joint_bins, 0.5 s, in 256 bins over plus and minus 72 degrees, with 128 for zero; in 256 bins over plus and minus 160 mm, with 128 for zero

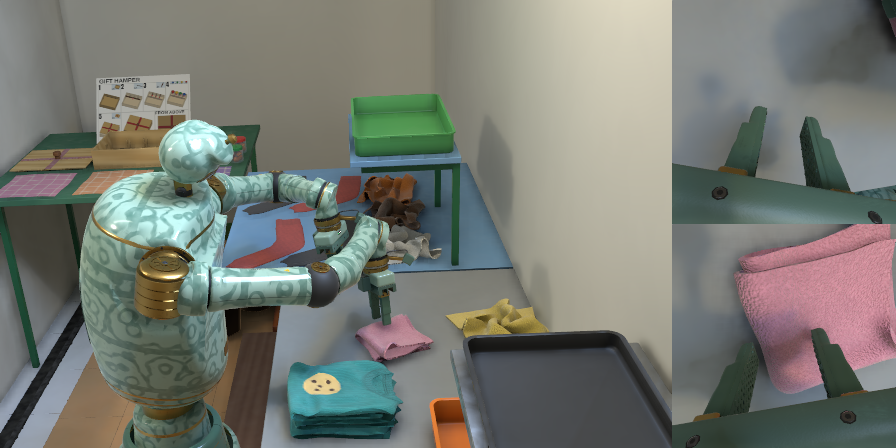R joints 90 -12 -86 59 110 -121 87, 527 78 50, 8 -18 -98, 40 -90 20, 47. L joints 71 59 -58 131 114 -117 84, 430 228 102, 17 -9 -98, -36 -93 3, 30. Torso joints 245. Base. Camera 458 -1596 1027, -2 92 -40, 100 0 -5

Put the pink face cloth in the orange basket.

128 127 128 126 127 128 127 108 128 128 128 128 128 128 128 70 128 128 128 128
